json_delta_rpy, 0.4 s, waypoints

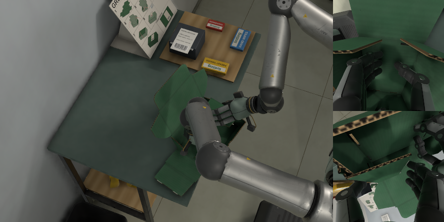R 525 -112 884, 77 8 -63, 22 90 37, 87, tips 0 -54 145, 23 50 147, 0 51 147, -23 49 147. L 547 15 822, -10 -11 -99, 97 -22 -7, 27, tips 0 22 144, 23 -21 146, 0 -22 147, -23 -22 147. Base. Camera 284 731 2371, 24 -45 -86, -92 -40 -5

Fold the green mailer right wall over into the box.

{"right": {"position": {"x": 0.0, "y": -0.6, "z": 3.1}, "rotation": {"roll": 2.2, "pitch": -0.1, "yaw": 0.5}, "grip": 0.67, "thumb": {"thumb_x": 0.0, "thumb_y": 3.2, "thumb_z": 0.2}, "index": {"index_x": 0.0, "index_y": -0.4, "index_z": 0.3}, "middle": {"middle_x": 0.0, "middle_y": -0.3, "middle_z": 0.0}, "ring": {"ring_x": 0.0, "ring_y": 0.3, "ring_z": 0.0}}, "left": {"position": {"x": -0.8, "y": 0.2, "z": -4.8}, "rotation": {"roll": -0.1, "pitch": 0.4, "yaw": 0.0}, "grip": 0.28, "thumb": {"thumb_x": 0.0, "thumb_y": 9.0, "thumb_z": 3.0}, "index": {"index_x": 0.0, "index_y": -3.0, "index_z": 1.0}, "middle": {"middle_x": 0.0, "middle_y": -0.1, "middle_z": 0.1}, "ring": {"ring_x": 0.0, "ring_y": 0.0, "ring_z": 0.7}}, "base": {"forward": 0.0, "left": -0.1, "turn_left": 0.0}}
